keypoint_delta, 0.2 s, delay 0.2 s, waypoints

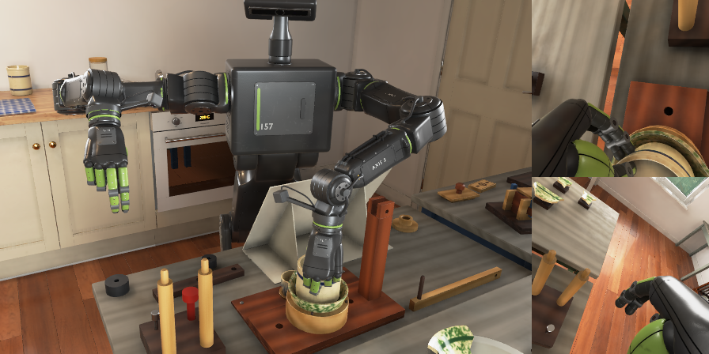R -278 385 835, -1 100 1, 31 1 -95, 72, tips 15 3 125, 24 90 126, 6 90 125, -10 40 66, -21 39 60. L 125 578 842, 13 89 44, 25 -46 85, 5, tips 17 -35 124, 24 -54 125, 9 -55 125, -10 -43 56, -22 -41 51. Base. Camera 1483, 1 37 93, 100 -3 0

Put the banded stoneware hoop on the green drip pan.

R500500500499500504502499496t500500500i500501500r500500500l501501499 L500500501498502495501498503t500501500i500499500m500499500r500500500l500500500 B500500500
